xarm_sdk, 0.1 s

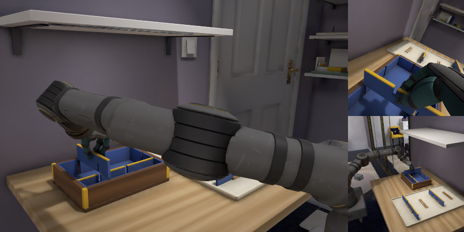R 631 152 93, 42 -1 -91, 6 -100 4, 2, tips 13 32 105, 17 47 106, 4 47 106. Base. Camera -8 457 360, 72 -65 -23, -67 -74 3
arm.set_servo_cartesian([630.8, 152.0, 93.2, 177.5, -24.6, 4.4])
arm.set_gripper_position(21)
arm.move_thumb(12.6, 32.4, 105.2)
arm.move_index(17.2, 47.4, 105.6)
arm.move_middle(3.7, 46.6, 105.7)
base.move(0.0, 0.0, 0.0)

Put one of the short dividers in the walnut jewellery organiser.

arm.set_servo_cartesian([631.6, 151.7, 90.1, 177.8, -25.3, 4.3])
arm.set_gripper_position(0)
arm.move_thumb(12.1, 39.1, 102.9)
arm.move_index(17.0, 44.2, 104.3)
arm.move_middle(4.3, 43.2, 103.5)
base.move(0.0, 0.1, 0.0)
